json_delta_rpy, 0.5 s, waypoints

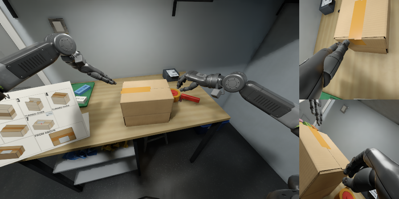R 516 -300 223, 43 30 -85, 70 48 53, 5, tips 15 37 125, 21 57 125, 4 57 126, -12 58 122, -28 59 110. L 593 112 225, -13 21 -97, -52 82 24, 28, tips 56 -104 74, 27 -144 97, 5 -150 106, -18 -145 97, -40 -123 85. Base. Head -15 38. Camera 102 -24 557, 72 -20 -66, -25 -97 1

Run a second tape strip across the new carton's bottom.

{"right": {"position": {"x": 19.4, "y": -19.9, "z": -20.6}, "rotation": {"roll": 3.3, "pitch": 4.8, "yaw": -9.5}, "grip": 0.12, "thumb": {"thumb_x": 0.0, "thumb_y": -4.3, "thumb_z": 0.0}, "index": {"index_x": 0.0, "index_y": 4.4, "index_z": 0.0}, "middle": {"middle_x": 0.0, "middle_y": 4.4, "middle_z": 0.0}, "ring": {"ring_x": 0.0, "ring_y": 3.1, "ring_z": 0.0}, "little": {"little_x": 0.0, "little_y": 4.3, "little_z": 0.0}}, "left": {"position": {"x": -10.7, "y": -29.3, "z": -15.4}, "rotation": {"roll": -6.8, "pitch": -6.3, "yaw": 6.3}, "thumb": {"thumb_x": 0.0, "thumb_y": -0.4, "thumb_z": 0.1}, "index": {"index_x": -0.4, "index_y": -0.3, "index_z": -0.5}, "middle": {"middle_x": 0.0, "middle_y": -3.3, "middle_z": -4.2}, "ring": {"ring_x": 0.1, "ring_y": -0.1, "ring_z": -0.2}, "little": {"little_x": 0.4, "little_y": 0.3, "little_z": 0.3}}, "head": {"pan": 0.0, "tilt": 0.1}}
